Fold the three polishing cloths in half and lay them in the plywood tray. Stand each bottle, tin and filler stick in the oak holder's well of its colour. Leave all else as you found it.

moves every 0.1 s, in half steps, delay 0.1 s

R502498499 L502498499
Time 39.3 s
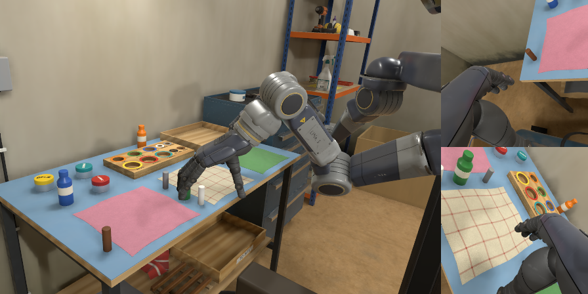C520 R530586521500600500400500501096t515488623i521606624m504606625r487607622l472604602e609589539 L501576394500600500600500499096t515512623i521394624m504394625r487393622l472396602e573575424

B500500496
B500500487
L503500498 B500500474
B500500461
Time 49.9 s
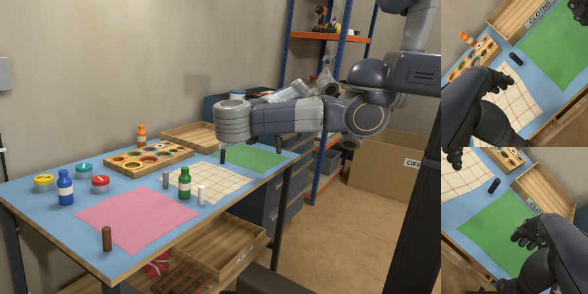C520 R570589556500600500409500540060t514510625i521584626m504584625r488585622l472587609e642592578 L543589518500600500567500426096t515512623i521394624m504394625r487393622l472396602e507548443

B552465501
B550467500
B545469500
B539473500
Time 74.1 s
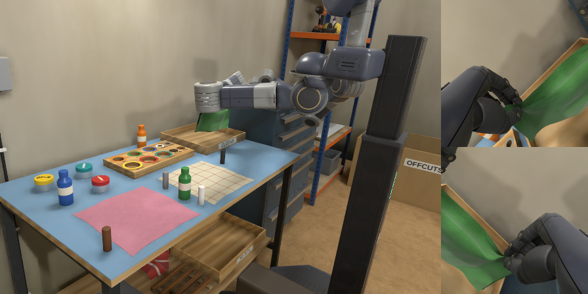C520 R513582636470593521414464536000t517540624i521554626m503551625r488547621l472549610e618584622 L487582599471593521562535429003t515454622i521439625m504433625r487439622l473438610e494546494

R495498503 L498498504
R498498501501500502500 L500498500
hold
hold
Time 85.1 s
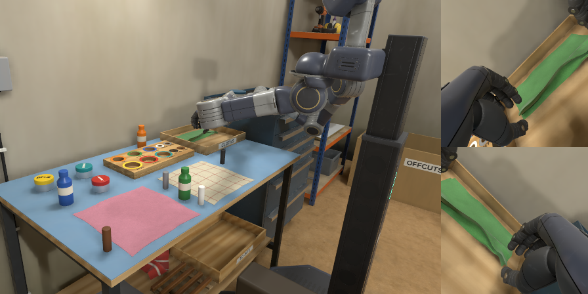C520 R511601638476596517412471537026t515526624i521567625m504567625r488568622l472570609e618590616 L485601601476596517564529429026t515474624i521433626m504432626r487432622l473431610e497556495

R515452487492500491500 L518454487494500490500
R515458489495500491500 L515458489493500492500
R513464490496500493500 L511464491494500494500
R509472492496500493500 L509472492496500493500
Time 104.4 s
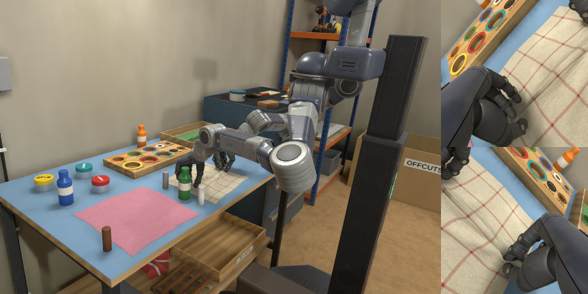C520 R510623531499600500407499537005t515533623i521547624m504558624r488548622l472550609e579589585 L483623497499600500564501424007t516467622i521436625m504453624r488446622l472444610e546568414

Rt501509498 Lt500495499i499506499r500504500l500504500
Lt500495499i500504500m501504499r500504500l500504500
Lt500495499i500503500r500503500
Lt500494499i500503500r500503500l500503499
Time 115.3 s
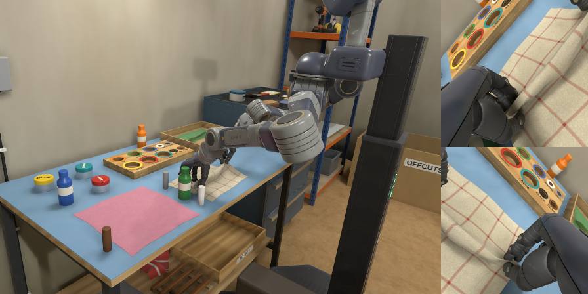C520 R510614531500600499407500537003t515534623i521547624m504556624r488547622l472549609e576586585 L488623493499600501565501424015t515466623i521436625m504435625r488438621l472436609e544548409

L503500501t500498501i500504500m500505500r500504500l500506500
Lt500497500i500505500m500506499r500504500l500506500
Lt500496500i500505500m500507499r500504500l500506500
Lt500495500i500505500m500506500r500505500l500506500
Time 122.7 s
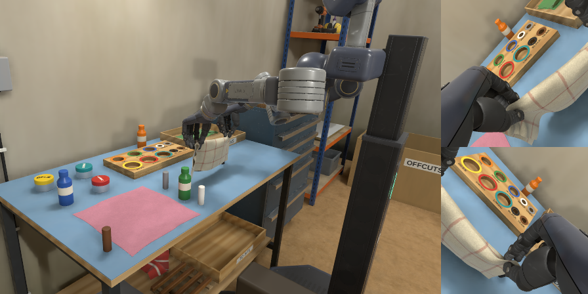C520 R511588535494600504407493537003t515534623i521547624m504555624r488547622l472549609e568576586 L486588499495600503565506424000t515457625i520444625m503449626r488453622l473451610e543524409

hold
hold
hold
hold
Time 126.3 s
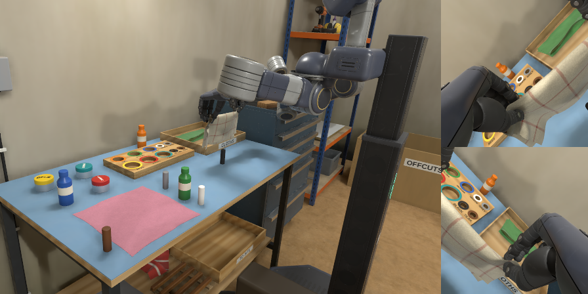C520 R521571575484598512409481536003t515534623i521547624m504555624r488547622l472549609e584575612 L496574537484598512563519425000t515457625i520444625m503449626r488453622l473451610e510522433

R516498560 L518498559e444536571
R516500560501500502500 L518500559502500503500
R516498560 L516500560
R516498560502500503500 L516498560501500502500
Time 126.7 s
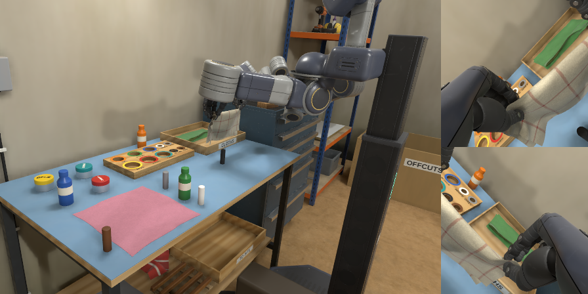C520 R523571589482598513409479535003t515534623i521547624m504555624r488547622l472549609e595578617 L499574551482598513563521425000t515457625i520444625m503449626r488453622l473451610e499527449

R512500562 L511498560502500503500
R507500561504500502500 L507502561e478498570
R501500559504500502500 L501502559504500502500
R496500558502500503500 L498500557505500504500
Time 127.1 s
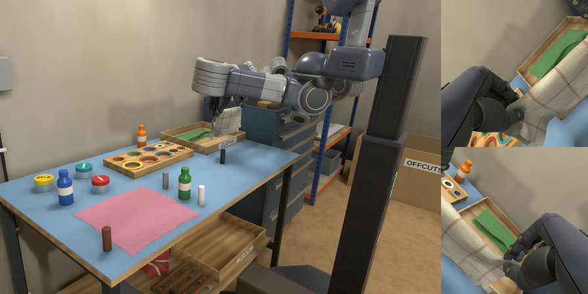C520 R525571602480597515409476535003t515534623i521547624m504555624r488547622l472549609e604581620 L500575565480597514562524426000t515457625i520444625m503449626r488453622l473451610e494527465

R492502555502500503500 L494502554
R490502554503500505500 L490502554502500503500
R485504555503500505500 L484504553503500505500e497506550
R481504552503500505500 L481504552503500505500e497504543
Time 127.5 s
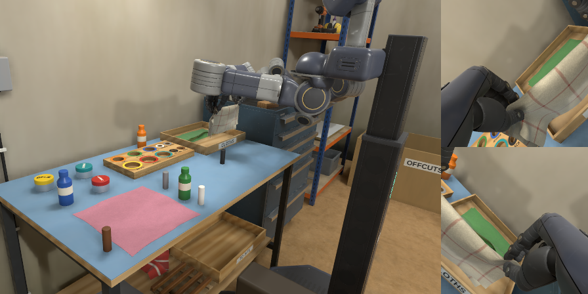C520 R522572615477596516410473534003t515534623i521547624m504555624r488547622l472549609e610583621 L498576577477596516562527426000t515457625i520444625m503449626r488453622l473451610e493529477

R480502550 L480502550505500504500e500508544
R480502550504500502500 L480502550505500504500e501510541
R480504550505502504500 L479504549e501512538
R479504549503502505500 L478504550503502505500e503508537
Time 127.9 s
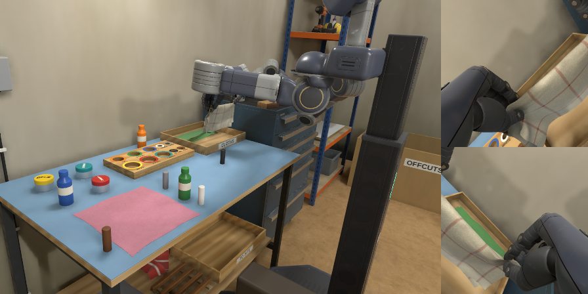C520 R517573627475595518411470534003t515534623i521547624m504555624r488547622l472549609e612582622 L493577589475595518561530427000t515457625i520444625m503449626r488453622l473451610e493530486

R476506546503500505500e504494507 L477504548
R475508544503500505500 L476506543505500504500
R475508537503500505500 L475510537505500504500
R474510531 L474512531
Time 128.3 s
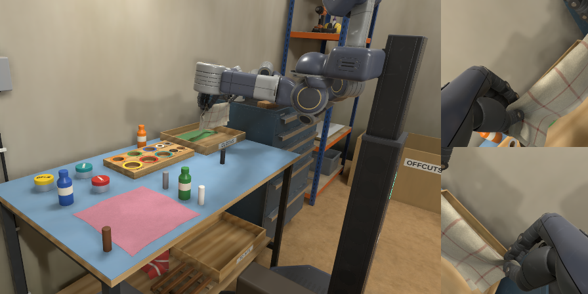C520 R511575637472594520412467533003t515534623i521547624m504555624r488547622l472549609e612581623 L487579599472594520560533427000t515457625i520444625m503449626r488453622l473451610e494533494

R472512528504500502500 L472512528502500503500
R471512526505500504500 L471512526505500504500
R472514523 L472514523e504514519
R471516521502500503500 L471514521502500503500e505506520
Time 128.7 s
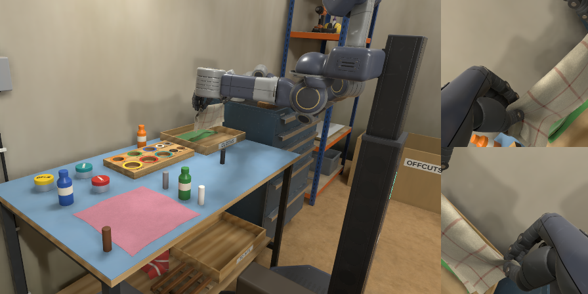C520 R504578643470593522412464533003t515534623i521547624m504555624r488547622l472549609e610581623 L480582606470593522559536428000t515457625i520444625m503449626r488453622l473451610e495536498

R470516520502500503500 L468516521503500505500
R470516520502500503500 L470516520
R471512519502500503500 L473514518504500502500
R477512516502500503500 L477510516
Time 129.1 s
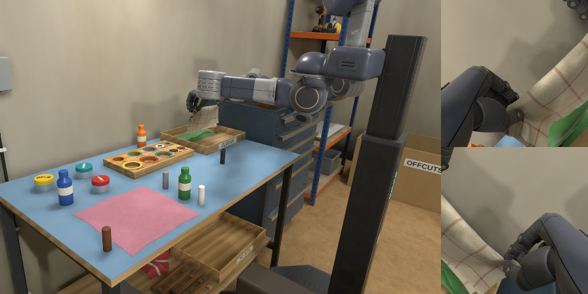C520 R497582648468592523413462532003t515534623i521547624m504555624r488547622l472549609e606580622 L473585611468592523558538428000t515457625i520444625m503449626r488453622l473451610e496539501

R484508512502500503500 L482508513501500502500
R486506508 L487506510501500502500
R491504505 L491504505
R495502503501500502500 L496502500501500502500
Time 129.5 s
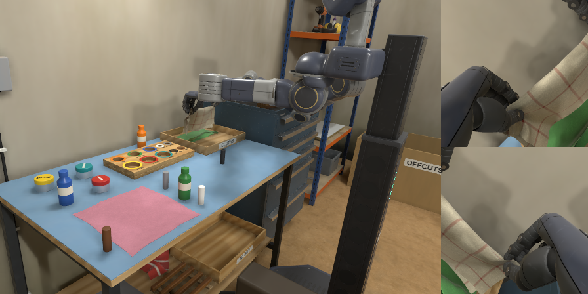C520 R494584651467592523414461532003t515534623i521547624m504555624r488547622l472549609e604579622 L470587613467592524558539428000t515457625i520444625m503449626r488453622l473451610e496541503

L500500500
hold
hold
L501498497
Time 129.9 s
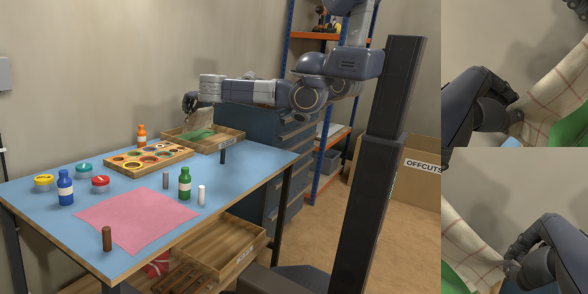C520 R493584651467591524414460532003t515534623i521547624m504555624r488547622l472549609e604579622 L469588614467591524557540428000t515457625i520444625m503449626r488453622l473451610e496541504

hold
hold
R501498497 L500498496
R501498495
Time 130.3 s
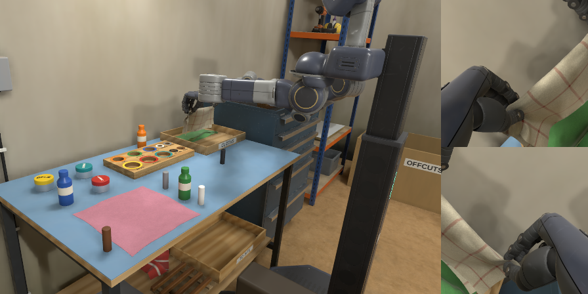C520 R493584651467591524414460532003t515534623i521547624m504555624r488547622l472549609e604579621 L469588613467591524557540428000t515457625i520444625m503449626r488453622l473451610e496541503

hold
L502498496
hold
hold
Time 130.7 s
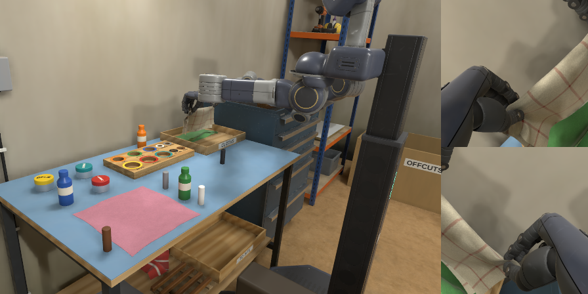C520 R493584651467591524414460532003t515534623i521547624m504555624r488547622l472549609e604580621 L469588613467591524557540428000t515457625i520444625m503449626r488453622l473451610e496541503

hold
hold
hold
hold
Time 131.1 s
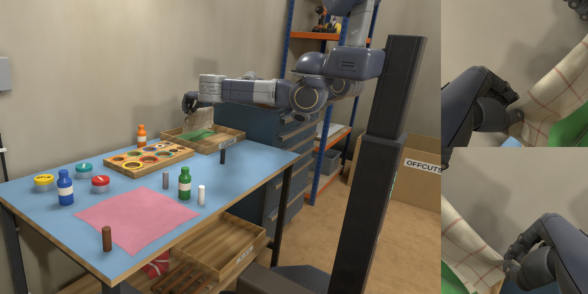C520 R493584651467591524414460532003t515534623i521547624m504555624r488547622l472549609e604580621 L469588613467591524557540428000t515457625i520444625m503449626r488453622l473451610e496541503

hold
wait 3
R501500497 L501500497
R502502496 L502504496
R506508494 L504508495
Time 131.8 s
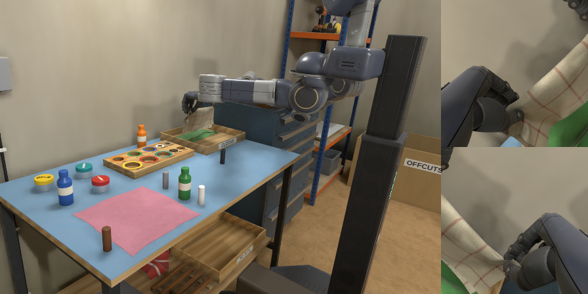C520 R493584651467591524414460532003t515534623i521547624m504555624r488547622l472549609e604580621 L469588613467591524557540428000t515457625i520444625m503449626r488453622l473451610e496541503

R508510493 L508510493e500498500
R509514492499500498500 L508512493499500498500e501504502
R510514494 L507514492e500506500
R510514494e507506500 L507516492e500510500
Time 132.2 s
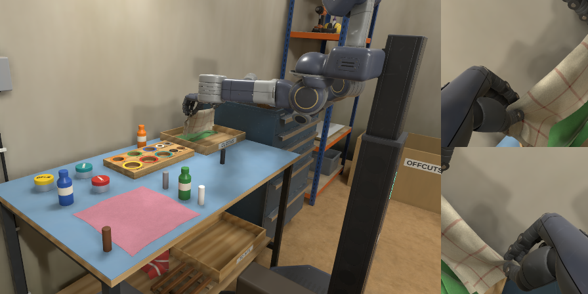C520 R495587650467592523414461532003t515534623i521547624m504555624r488547622l472549609e606582620 L470590612468592523558539428000t515457625i520444625m503449626r488453622l473451610e496542502

R509516492499502498500 L508516491499498498500e501512502
R509514492 L508514491e501510497
R510516490499500498500 L511516491499500498500e501512497
R513514490 L511514491e500508496
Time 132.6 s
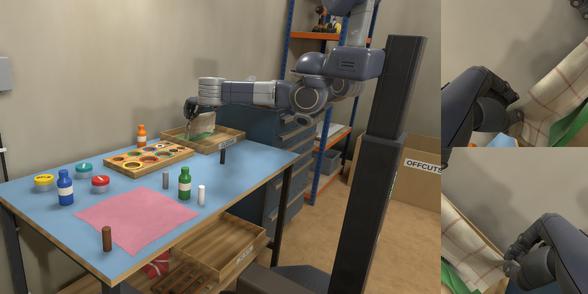C520 R497591648468592523414462533003t515534623i521547624m504555624r488547622l472549609e608584619 L472594611468592523559538429000t515457625i520444625m503449626r488453622l473451610e496544502

R515516489498500497500 L511512491499500498500e500502500
R515514489498500497500 L511512491498500497500e500506496
R513512490498500497500 L513514490e501510497
R513514490 L513514490499500498500
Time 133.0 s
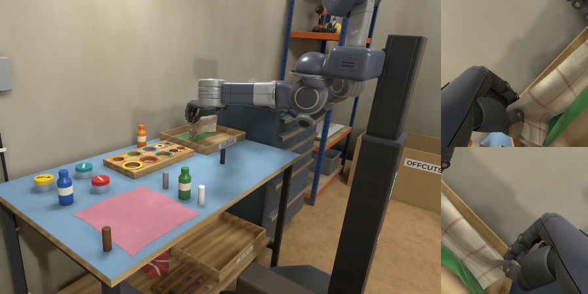C520 R500595646470593522413464533003t515534623i521547624m504555624r488547622l472549609e610586618 L474598609470593522559536428000t515457625i520444625m503449626r488453622l473451610e496545501

R513514490499500498500 L512514489498500497500
R515516489499500498500 L512514489
R514514488498500497500 L511512491499500498500
R514514488 L511512491498500497500
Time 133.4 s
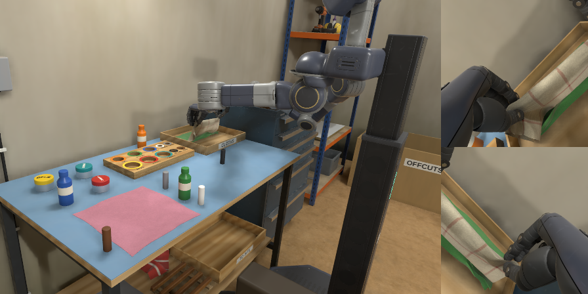C520 R502598644472594521412466534003t515534623i521547624m504555624r488547622l472549609e612589616 L477601607472594521560534428000t515457625i520444625m503449626r488453622l473451610e496547500

R513514490498500497500 L513514490
R513514490 L513514490497500499500
R515514489499500498500 L513512490497500499500
R515514489499500498500 L513512490498500497500
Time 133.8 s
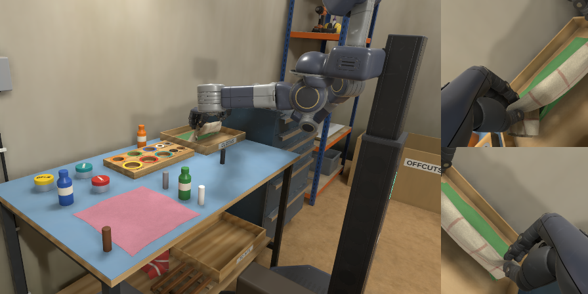C520 R505602642474594519411468534003t515534623i521547624m504555624r488547622l472549609e615591615 L479604605473594519560532427000t515457625i520444625m503449626r488453622l473451610e496549499

R515512489498500497500 L513512490
R515512489 L513512490498500497500e500500500
R515514489498500497500 L513512490
R515514489498500497500 L513510490498500497500
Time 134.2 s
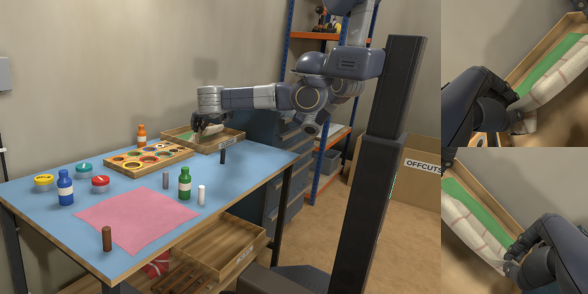C520 R508605640476595518411471535003t515534623i521547624m504555624r488547622l472549609e617593613 L482607604476595518561529427000t515457625i520444625m503449626r488453622l473451610e496549499

R515512489498500497500 L512510489498500497500
R514512488496500498500 L512510489498500497500
R515510487496500498500 L513510490498500497500
R516510488498500497500 L513510490498500497500
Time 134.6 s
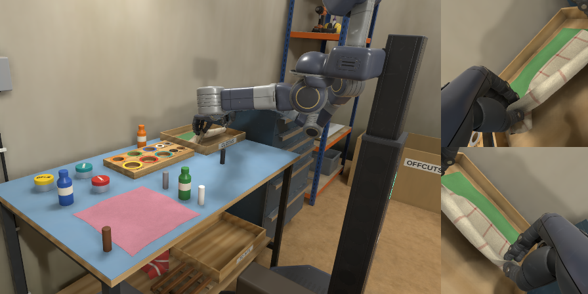C520 R511608638478596516410473535003t515534623i521547624m504555624r488547622l472549609e619595611 L485610602478596516562527426000t515457625i520444625m503449626r488453622l473451610e496551498

R515512489498500497500 L513508490496500498500
R515512489498500497500 L513508490496500498500
R516512488498500497500 L513510490498500497500
R516512488498500497500 L512510489498500497500
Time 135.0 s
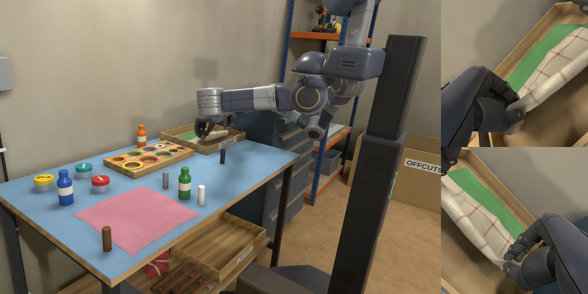C520 R514611636480597514410476536003t515534623i521547624m504555624r488547622l472549609e621597609 L488612600480597514563524426000t515457625i520444625m503449626r488453622l473451610e496552497

R515512489498500497500 L513508490498500497500e499498498
R513510490498498497500 L513508490
R511508491e507500500 L511506491499500498500
R508504493499500498500e505500501 L508504493
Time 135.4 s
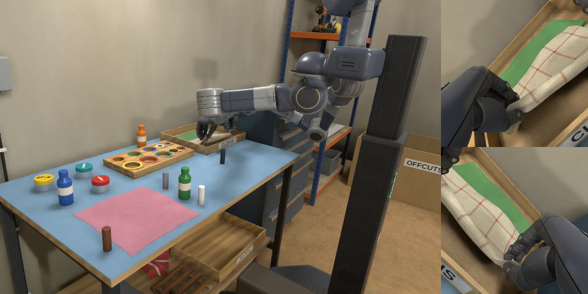C520 R517614634483598513409479535003t515534623i521547624m504555624r488547622l472549609e623598607 L490615598482598513563521425000t515457625i520444625m503449626r488453622l473451610e496552496

R507502496e501500502 L505502497499500498500
hold
hold
L501498497
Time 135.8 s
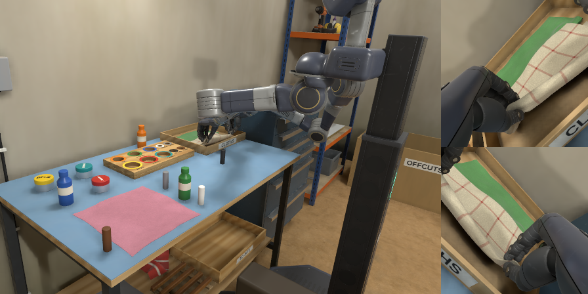C520 R518615633483598512409480536003t515534623i521547624m504555624r488547622l472549609e623599607 L491615597483598512563520425000t515457625i520444625m503449626r488453622l473451610e496552496

hold
Lt502485494
Rt501505498i500498499m500502500r499505500l499504500 Lt501492496i500504499m501501498r499495501l499496500
Rt500499500i501510501m500507501r499513501l499510501 L502500499t500505499i500496500m501492499r499486501l498486501
Rt500494502i500518502m500510502r500516500l500516500 Lt500514500i500490500m501485500r500484500l499483500
Rt499492502i500518501m500508501r501511500 Lt500516501i500490500m501486500r501489499l501486499
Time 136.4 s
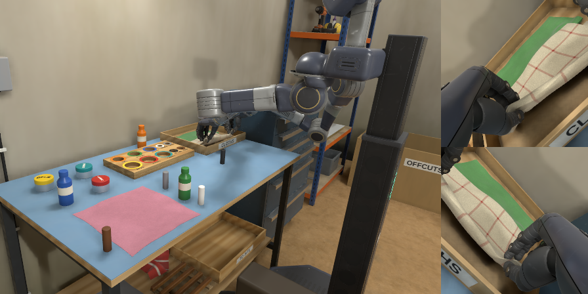C520 R518615633483598512409480536012t515533623i521556625m504562625r487559622l471559610e623599607 L491615597483598512563520425006t515462624i521440625m504441625r487441622l471439610e496552496

Rt500494501i500510500r501508499l501506499 Lm500492500r501492499
Rt500498500l501505500 Lt500504500
Rr500503500
hold
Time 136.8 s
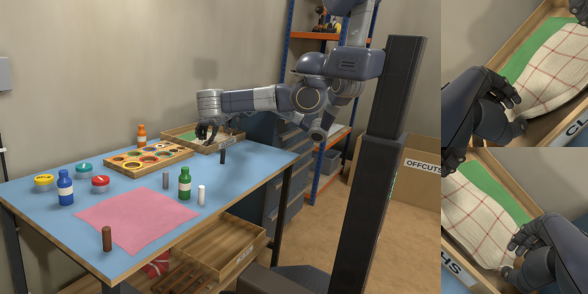C520 R518615633483598512409480536024t515527624i521566625m504566625r488567621l473568609e623599607 L491615597483598512563520425024t515472624i521433625m504433626r488433621l473432609e496552496

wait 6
R502496496 L502496496
R504494495 L504492495
R506490494 L506490494
R508488493 L506490494
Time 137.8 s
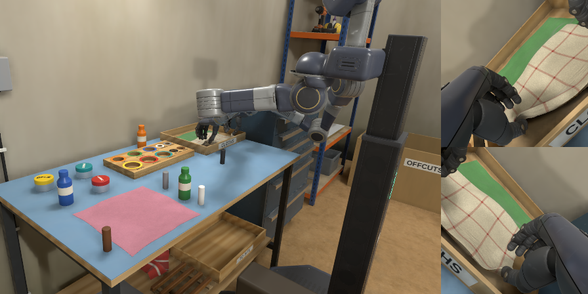C520 R519614632483598512409480536024t515527624i521566625m504566625r488567622l473569609e623599607 L492614597483598512563520425024t515472624i521433625m504433626r488433621l473432609e496552496

R508488493 L506488494
R506488494 L508486493500502500500
R506486494 L508486493
R508484493499500498500 L505484493
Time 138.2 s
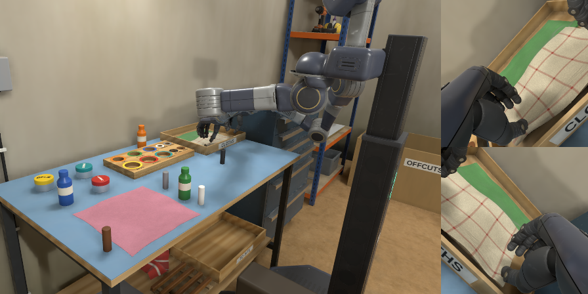C520 R520611631483598512409480536024t515527624i521566625m504566625r488567622l473569609e624599607 L493612596483598512563520425024t515472624i521433625m504433626r488433621l473432609e495551495

R507478492 L507478492497500499500
R507472489496500498500 L510472490496500498500e495476496
R509464488495500496500 L513464486497500495500e494470494
R511458487497500495500 L513458483497500495500
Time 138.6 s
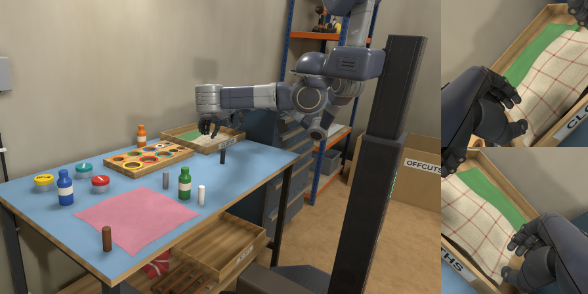C520 R522605630485598510408483536024t515527624i521566625m504566625r488567622l473569609e622596610 L495606594486598511563517424024t515472624i521433625m504433626r488433621l473432609e494546494

R512454484497500495500 L513454483495500496500
R512452484496500493500 L515450482495500496500
R512452484496500493500 L515452482496500493500
R513454483497500495500 L513452483496500493500e497468490
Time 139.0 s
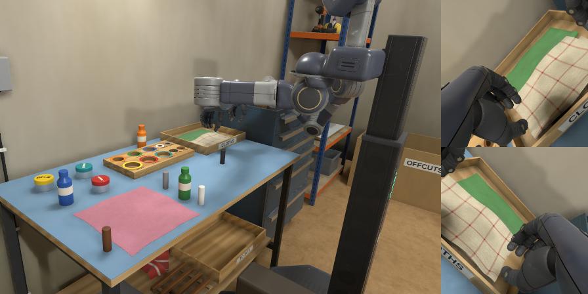C520 R524595626490599508408488537024t515527624i521566625m504566625r488567622l473569609e618592615 L498596590489599508564513424024t515472624i521433625m504433626r488433621l473432609e493540491

R512456484495500496500e488486511 L513456483497500495500e499468494
R511462487495500496500e485472522 L513460486497500495500
R507468489497500495500 L512468489
R507474492 L508474491496500498500
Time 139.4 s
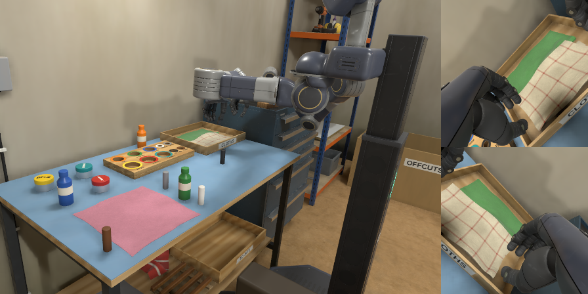C520 R527587623493600505407492537024t515527624i521566625m504566625r488567622l473569609e615586620 L500587587493600506564509424024t515472624i521433625m504433626r488433621l473432609e493535489

R506482494499500498500 L505482493
R504490495 L504490495
L502494496
hold
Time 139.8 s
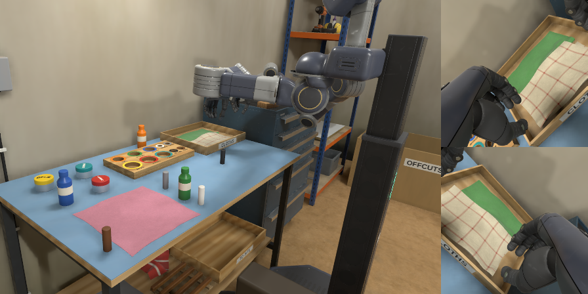C520 R527584623494600504407493537024t515527624i521566625m504566625r488567622l473569609e614585621 L501584586494600504564507424024t515472624i521433625m504433626r488433621l473432609e493533489

hold
L502500499
hold
hold
L502500499
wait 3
B500503504
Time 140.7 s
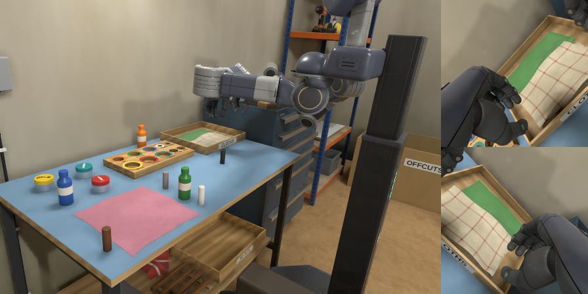C520 R527584623494600504407493537024t515527624i521566625m504566625r488567622l473569609e614585621 L501585586494600504564507424024t515472624i521433625m504433626r488433621l473432609e493533489

B502512516
B503524532
B504535547
L493500488 B504543558
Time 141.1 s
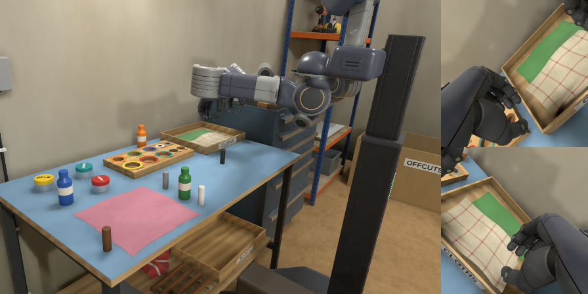C520 R512585608493600503404493529024t515527624i521566625m504566625r488567622l473569609e597585613 L489585569493600503571507430024t515472624i521433625m504433626r488433621l473432609e489533471

R498496492 B505548565
B505549566
B504546563
B503539555
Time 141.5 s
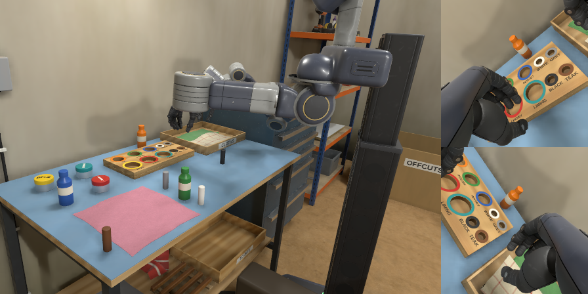C520 R480584568493600503401493509024t515527624i521566625m504566625r488567622l473569609e564585591 L465585525493600502583507445024t515472624i521433625m504433626r488433621l473432609e486533431

L506498503500500500500 B503530543
L506498506 B503520527
B501508511
hold
